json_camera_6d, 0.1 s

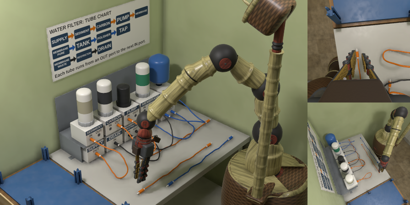R -65 327 2081, -12 91 40, -69 -37 62, 20. Camera 1418, 0 -87 -50
{"arm": {"position": [-0.065, 0.327, 2.081], "rotation": [-0.714, 0.203, -0.670, -0.689, -0.369, 0.623], "gripper": 0.020}}

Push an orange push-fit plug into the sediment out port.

{"arm": {"position": [-0.065, 0.338, 2.077], "rotation": [-0.682, 0.204, -0.703, -0.721, -0.348, 0.599], "gripper": 0.020}}
